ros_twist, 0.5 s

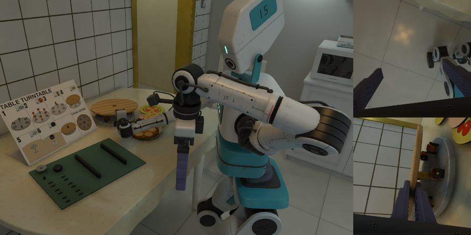R 668 -391 89, 41 -91 -12, -5 10 -99, 11. L 270 385 342, 0 0 -100, 0 -100 0, 128. Base. Camera 262 996 820, 4 -88 -47, -100 -7 5

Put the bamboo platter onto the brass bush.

right_twist: {linear: {x: 0.000, y: 0.000, z: -0.020}, angular: {x: 0.00, y: 0.00, z: 0.00}}
right_gripper: {position: 0.000}
left_twist: {linear: {x: 0.000, y: 0.000, z: 0.000}, angular: {x: 0.00, y: 0.00, z: 0.00}}
left_gripper: {position: 0.128}
cmd_vel: {linear: {x: 0.000, y: 0.000}, angular: {z: 0.000}}
